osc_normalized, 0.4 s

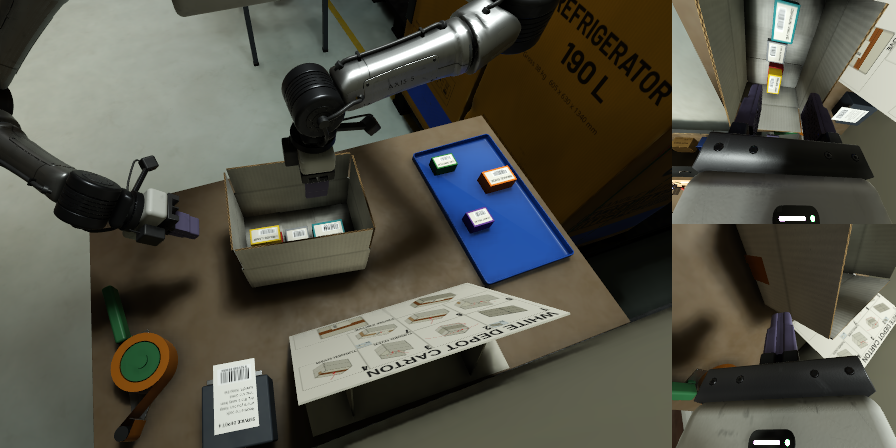R 414 -237 186, 9 66 -74, 10 74 67, 0. L 438 1 274, 0 -3 -100, 99 -13 0, 50. Base. Camera 820 -102 808, -46 18 -87, 33 94 2

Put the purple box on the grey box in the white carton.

[0.000, 0.000, 0.000, 0.000, 0.000, 0.000, 1.00, 0.145, 0.590, -0.065, 0.006, 0.000, 0.046, -0.58, 0.000, 0.000, 0.000]
